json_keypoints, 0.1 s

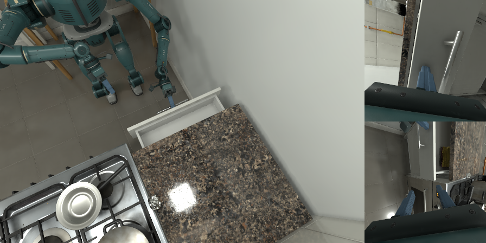R 507 -20 241, 60 15 -78, 76 19 62, 55. L 652 241 76, 96 -9 -25, -25 2 -97, 0. Base. Camera 1091 66 1124, -31 16 -94, 43 90 2
{"right": {"points": [434.7, -37.5, 335.4, 478.7, -27.1, 218.1, 535.7, -13.0, 264.7]}, "left": {"points": [536.3, 252.0, 106.3, 649.3, 241.5, 66.1, 654.4, 241.2, 85.4]}, "base": [0.0, 0.0, 0.000]}

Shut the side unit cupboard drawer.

{"right": {"points": [434.9, -37.7, 335.3, 478.9, -27.3, 218.0, 535.9, -13.2, 264.6]}, "left": {"points": [537.2, 252.1, 106.3, 650.2, 241.4, 66.1, 655.3, 241.1, 85.4]}, "base": [5.6, 0.0, 0.000]}
